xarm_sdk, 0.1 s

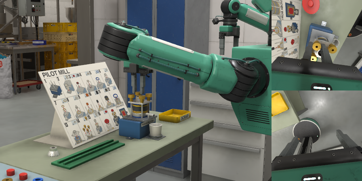R 417 -285 304, 0 0 -100, 0 -100 0, 110. L 509 242 171, 0 -1 -100, -97 -25 0, 24. Camera -549 1366 440, 68 -71 -17, -72 -69 0
right.set_servo_cartesian([417.4, -284.9, 303.8, -180.0, 0.1, 0.0])
right.set_gripper_position(850)
left.set_servo_cartesian([508.6, 242.1, 171.3, 180.0, -0.5, -75.5])
left.set_gripper_position(183)

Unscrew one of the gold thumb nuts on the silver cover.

right.set_servo_cartesian([417.3, -284.9, 303.8, -180.0, 0.0, 0.0])
left.set_servo_cartesian([508.4, 243.0, 171.6, 179.9, 0.0, -46.0])
left.set_gripper_position(0)
